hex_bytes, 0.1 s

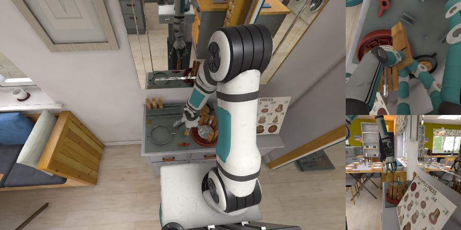R 104 803 457, 3 98 19, 32 -19 93, 6, tips 0 -11 145, 89 -29 145, 6 9 145, -6 9 145, -100 -33 140. Base. Camera 1017, 0 83 55, 100 0 0

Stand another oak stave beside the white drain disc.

69C7FA8008267DC84FEF2800800800800800800800800800800800800800800800800800800
